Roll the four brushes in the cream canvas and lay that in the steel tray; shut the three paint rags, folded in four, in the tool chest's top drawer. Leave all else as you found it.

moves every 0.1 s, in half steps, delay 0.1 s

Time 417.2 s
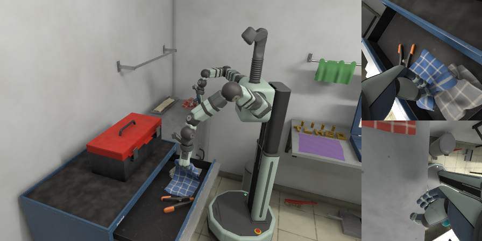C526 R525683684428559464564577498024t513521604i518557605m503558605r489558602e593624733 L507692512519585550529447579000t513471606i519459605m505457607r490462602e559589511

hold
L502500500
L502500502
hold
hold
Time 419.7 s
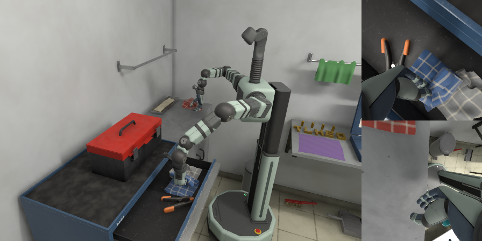C526 R525683684428559464564577498024t513521604i518557605m503558605r489558602e593624733 L503704500528560575521420556000t513471606i519460605m505457607r490462602e551616507

L500512490506500498500
L502506492504500498500
L502502498
hold
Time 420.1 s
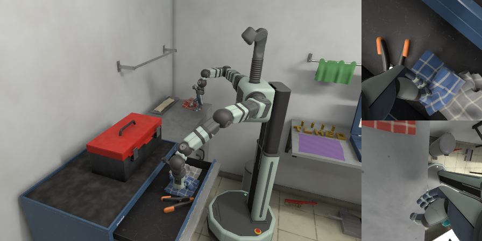C526 R525683684428559464564577498024t513521604i518557605m503558605r489558602e593624733 L502707498529556577519417553000t513471606i519460605m505457607r490462602e550622507

hold
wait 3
Lt502480492i498506497m499504496r499495501
Lt500496497i499491501m499493498r499485502
L502498500t500508499i499483501m499485499r499482501
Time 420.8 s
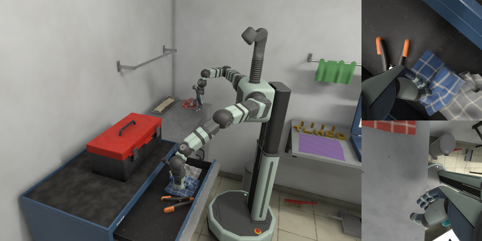C526 R525683684428559464564577498024t513521604i518557605m503558605r489558602e593624733 L502707498529556577520417553000t513471606i519459605m504456606r489459602e550621507

Lt500511499i499482501m499485500r500485499
Lt500512500i499484499m499489500r501491499
Lt500506500i500493499r501495499
Li500498499m500499500
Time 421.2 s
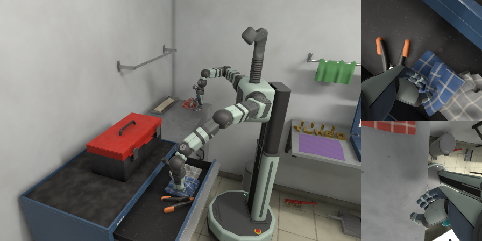C526 R525683684428559464564577498024t513521604i518557605m503558605r489558602e593624733 L502707498529556577520417553025t512479604i518442606m503441605r489443602e550622507

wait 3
Lt500499500
L502498498
hold
hold
